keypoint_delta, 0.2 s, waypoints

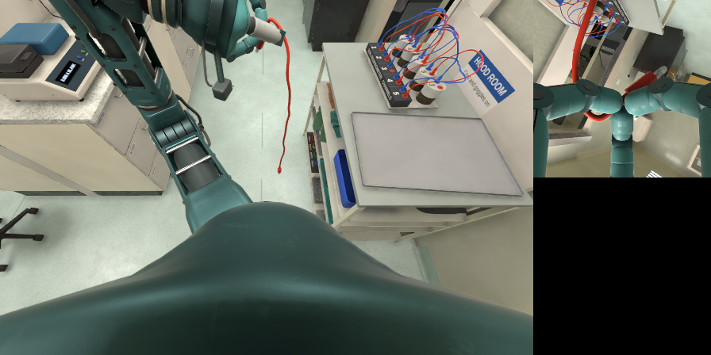R -1 181 368, 57 52 64, -76 2 65, 4, tips 0 -9 138, 10 6 134, -8 5 138. Base. Head 0 63. Camera 1564, 0 89 46, 100 0 0

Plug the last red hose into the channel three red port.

R499502507497502502504502496t500506496i500500500m507496495 B533500501 E501500
